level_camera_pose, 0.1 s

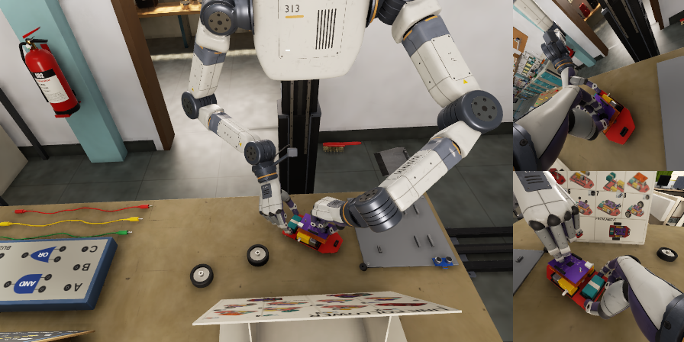R 54 747 551, 51 84 -17, -28 -3 -96, 33, tips 21 15 124, 16 83 125, 6 44 73, -10 40 65, -22 40 58. L 139 703 491, -13 99 -2, 58 7 -81, 4, tips 20 -35 124, 21 -61 126, 6 -48 122, -9 -41 58, -21 -40 53. Base. Camera 771, -5 70 72, 100 7 0
R513687388551584483472497404033t500500500i500500500m500500500r500500500l500500500 L535676373487599498558507419004t500500500i500500500m500500500r500500500l500500500 B500500500

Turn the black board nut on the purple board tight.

R513689388550585485472499404032t495500500i499496500m500500499 L535677373487599499556507418000t494472488i499523491m499502499r499499499l500500499
